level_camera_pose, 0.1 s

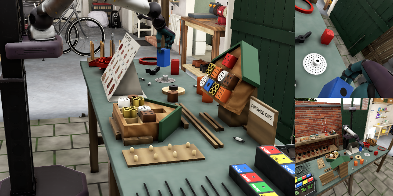R 89 353 1894, 0 100 0, 62 0 79, 43, tips 15 17 124, 23 75 125, 6 75 125, -10 43 56, -22 42 51. Base. Camera 561, 1 31 95, 100 -2 0
R522588723500600500562500579043t500500500i500500500m500500500r500500500l500500500 B500500500

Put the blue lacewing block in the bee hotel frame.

R522588702500600500570500572028t502522496i499488498m500489497l501500500
